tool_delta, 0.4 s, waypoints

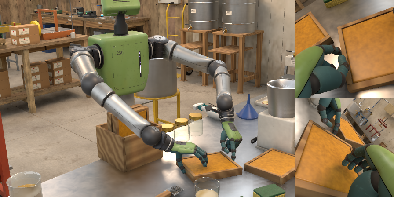R 156 735 1455, 36 93 1, 93 -36 10, 69, tips 13 1 124, 21 84 126, 4 85 125, -12 85 122, -28 87 109. L 295 750 1584, -30 95 -6, -49 -10 86, 0, tips 33 -78 95, 24 -114 119, 5 -40 64, -10 -38 59, -22 -37 55. Camera 1626, -1 30 96, 100 4 0

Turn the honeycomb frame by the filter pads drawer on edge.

R503509490500499499482t507530498i500500500r500500500l500500500 L507503502499500503500t500500500i512508503m500500501r500500500l500500501
